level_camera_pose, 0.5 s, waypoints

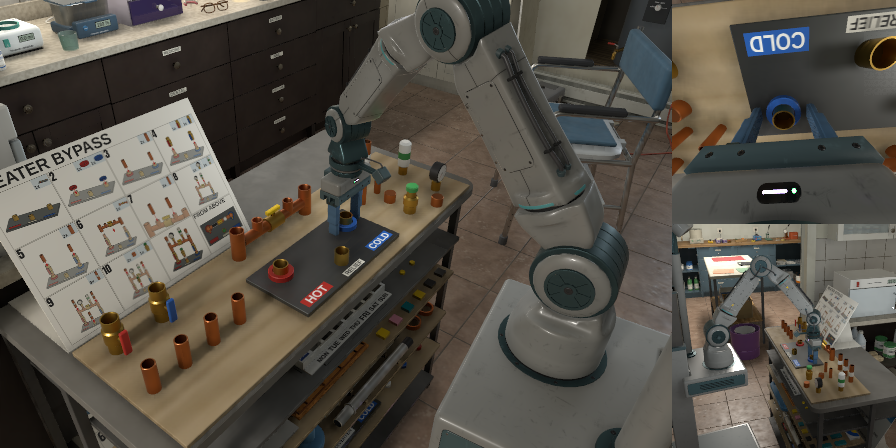R 32 663 952, 0 100 0, -60 0 -80, 64. Base. Camera 696, 1 58 82, 100 -2 0
R508666488500600500440500420064 B500500500

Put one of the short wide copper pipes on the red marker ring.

R507658486500600500440500420064
